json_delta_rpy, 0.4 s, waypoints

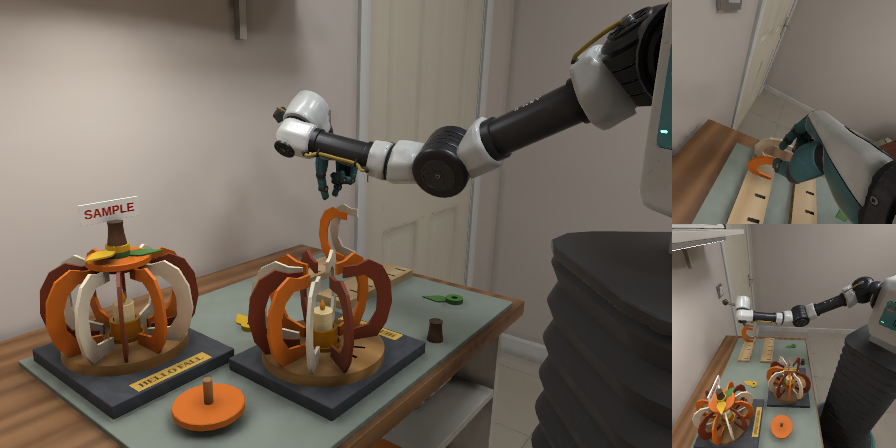R 430 -669 186, 8 -17 -98, -69 -72 7, 6, tips 15 32 124, 15 62 125, 6 44 74, -10 40 66, -21 39 59. Base. Camera 403 521 422, 1 -97 -25, -100 -1 1

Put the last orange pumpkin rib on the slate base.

{"arm": {"position": {"x": -1.3, "y": -1.1, "z": -42.0}, "rotation": {"roll": -0.4, "pitch": -0.1, "yaw": -0.8}, "thumb": {"thumb_x": -0.1, "thumb_y": 0.4, "thumb_z": -0.1}, "index": {"index_x": 0.0, "index_y": -0.3, "index_z": 0.5}, "middle": {"middle_x": -0.1, "middle_y": -0.7, "middle_z": -0.5}, "ring": {"ring_x": 0.0, "ring_y": 0.1, "ring_z": 0.0}, "little": {"little_x": 0.6, "little_y": 0.3, "little_z": -0.3}}}
